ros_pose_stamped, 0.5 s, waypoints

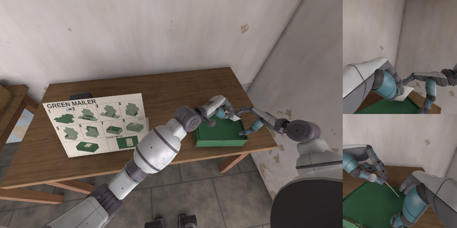R 450 -413 106, 16 51 -84, 99 -13 11, 80, tips 21 7 153, 29 108 155, 6 108 154. L 471 -349 180, -14 -77 -63, -81 45 -37, 0, tips 21 -49 153, 26 -63 155, 9 -56 79. Base. Camera 118 -10 743, 57 -8 -82, -14 -99 0
right_pose: {position: {x: 0.4505, y: -0.4129, z: 0.1057}, orientation: {x: -0.713, y: -0.644, z: -0.240, w: 0.141}}
right_gripper: {position: 0.0804}
right_thumb: {thumb_x: 0.0213, thumb_y: 0.0073, thumb_z: 0.1526}
right_index: {index_x: 0.0294, index_y: 0.1080, index_z: 0.1546}
right_middle: {middle_x: 0.0058, middle_y: 0.1083, middle_z: 0.1543}
left_pose: {position: {x: 0.4712, y: -0.3487, z: 0.1797}, orientation: {x: 0.389, y: -0.814, z: 0.349, w: 0.255}}
left_gripper: {position: 0.0000}
left_thumb: {thumb_x: 0.0214, thumb_y: -0.0486, thumb_z: 0.1528}
left_index: {index_x: 0.0264, index_y: -0.0630, index_z: 0.1547}
left_middle: {middle_x: 0.0089, middle_y: -0.0562, middle_z: 0.0788}
base: {forward: 0.0000, left: 0.0000, turn_left: 0.000}

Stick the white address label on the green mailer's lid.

right_pose: {position: {x: 0.4502, y: -0.4123, z: 0.1011}, orientation: {x: -0.712, y: -0.645, z: -0.236, w: 0.148}}
right_gripper: {position: 0.0808}
right_thumb: {thumb_x: 0.0216, thumb_y: 0.0076, thumb_z: 0.1534}
right_index: {index_x: 0.0294, index_y: 0.1076, index_z: 0.1546}
right_middle: {middle_x: 0.0043, middle_y: 0.1083, middle_z: 0.1553}
left_pose: {position: {x: 0.4741, y: -0.3506, z: 0.1837}, orientation: {x: 0.389, y: -0.813, z: 0.349, w: 0.255}}
left_thumb: {thumb_x: 0.0243, thumb_y: -0.0627, thumb_z: 0.1478}
left_index: {index_x: 0.0281, index_y: -0.0483, index_z: 0.1487}
left_middle: {middle_x: 0.0089, middle_y: -0.0563, middle_z: 0.0788}
base: {forward: 0.0000, left: 0.0001, turn_left: 0.000}
